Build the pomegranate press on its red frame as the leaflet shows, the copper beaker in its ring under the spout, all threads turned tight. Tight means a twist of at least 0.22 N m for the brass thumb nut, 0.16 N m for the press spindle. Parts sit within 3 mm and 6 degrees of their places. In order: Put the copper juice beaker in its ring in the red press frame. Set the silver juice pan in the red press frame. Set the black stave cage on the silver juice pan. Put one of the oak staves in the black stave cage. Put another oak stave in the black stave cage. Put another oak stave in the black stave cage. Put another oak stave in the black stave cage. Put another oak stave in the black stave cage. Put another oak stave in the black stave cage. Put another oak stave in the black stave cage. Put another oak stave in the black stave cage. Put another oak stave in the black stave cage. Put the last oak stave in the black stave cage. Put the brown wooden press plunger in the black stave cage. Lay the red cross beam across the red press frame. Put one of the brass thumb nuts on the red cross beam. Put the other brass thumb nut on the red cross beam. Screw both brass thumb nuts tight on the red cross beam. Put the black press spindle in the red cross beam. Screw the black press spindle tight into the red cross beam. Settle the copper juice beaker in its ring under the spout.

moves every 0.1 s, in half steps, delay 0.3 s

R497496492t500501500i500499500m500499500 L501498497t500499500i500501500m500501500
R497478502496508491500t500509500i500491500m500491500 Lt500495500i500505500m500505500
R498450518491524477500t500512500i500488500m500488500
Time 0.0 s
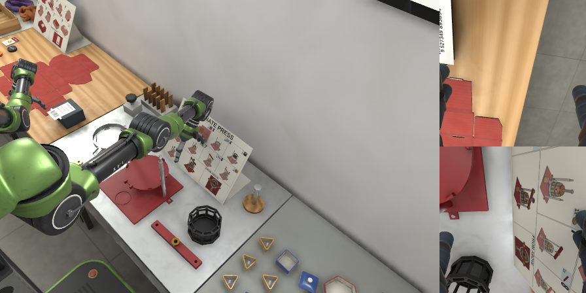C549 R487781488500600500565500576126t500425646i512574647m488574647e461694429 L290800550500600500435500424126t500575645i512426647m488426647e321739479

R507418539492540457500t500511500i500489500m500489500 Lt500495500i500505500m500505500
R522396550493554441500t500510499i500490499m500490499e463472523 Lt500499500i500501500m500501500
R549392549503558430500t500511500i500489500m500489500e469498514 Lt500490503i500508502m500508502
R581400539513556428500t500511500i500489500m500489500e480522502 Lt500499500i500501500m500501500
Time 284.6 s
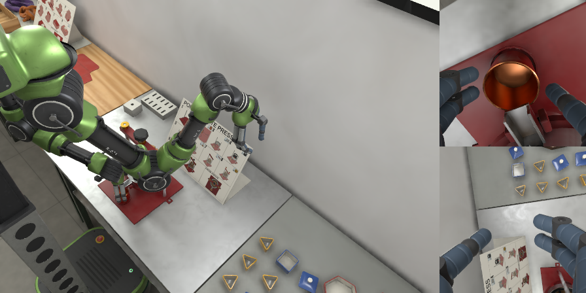C549 R540694424533593484428514432045t500468646i512530647m488531647e463717410 L417810453501600497473503596071t500544645i512456646m488456646e343729466

hold
hold
L496476501497500499500
L493454505496500501500
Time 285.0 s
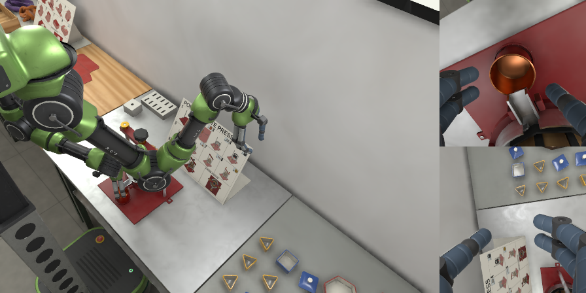C549 R540694424533593484428514432045t500468646i512530647m488531647e463717410 L417804453501600497473503596071t500544645i512456646m488456646e342730466

L479434522485502503500
L459432543475502505500
L431442565467500508500
L410456577465500512500
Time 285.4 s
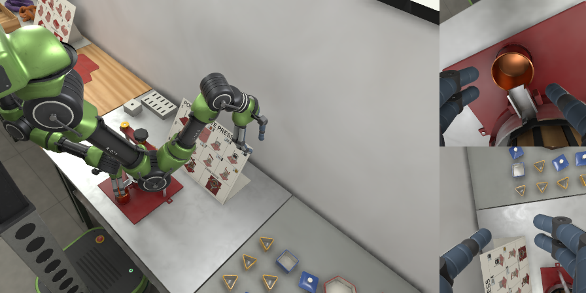C549 R540694424533593484428514432045t500468646i512530647m488531647e463717410 L417799453501600495473505596071t500544645i512456646m488456646e341730467

L402472580470498513500
L401480575473498514500
L412486566479496512500
L419488558481498511500
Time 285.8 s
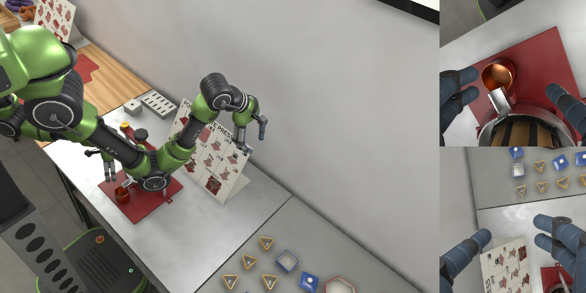C549 R540694424533593484428514432045t500468646i512530647m488531647e463717410 L406790463496597477473521594071t500544645i512456646m488456646e329730470

L430492551485498510500
L442492543488498508500
L461496527
hold
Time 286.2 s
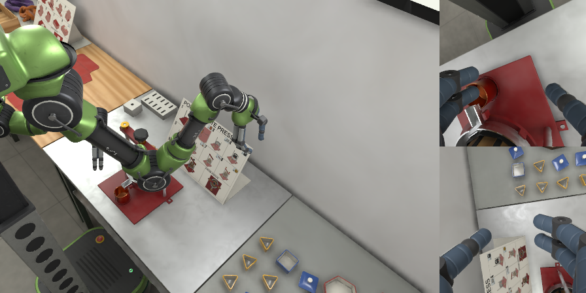C549 R540694424533593484428514432045t500468646i512530647m488531647e463717410 L391787474490593464469531590071t500545645i512456646m488456646e317729468

L491500504
hold
hold
hold
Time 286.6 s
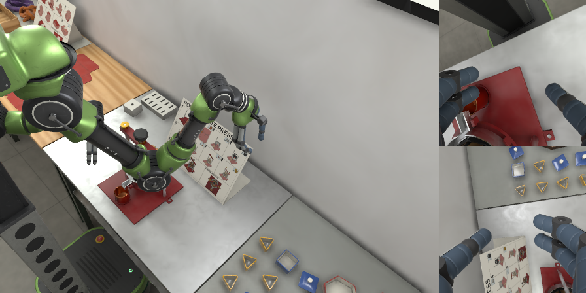C549 R540694424533593484428514432045t500468646i512530647m488531647e463717410 L385787478488591461468534588071t500545645i512456646m488456646e313728465

hold
hold
hold
hold
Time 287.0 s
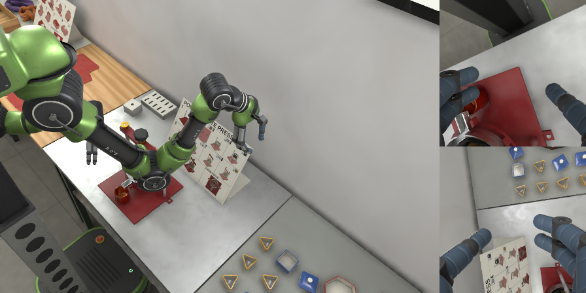C549 R540694424533593484428514432045t500468646i512530647m488531647e463717410 L385787478488591461468534588071t500545645i512456646m488456646e313728465

hold
hold
hold
hold
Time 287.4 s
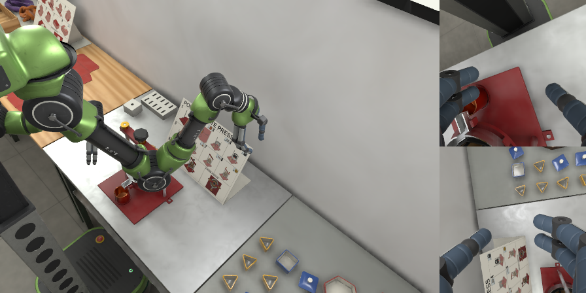C549 R540694424533593484428514432045t500468646i512530647m488531647e463717410 L385787478488591461468534588071t500545645i512456646m488456646e313728465

done
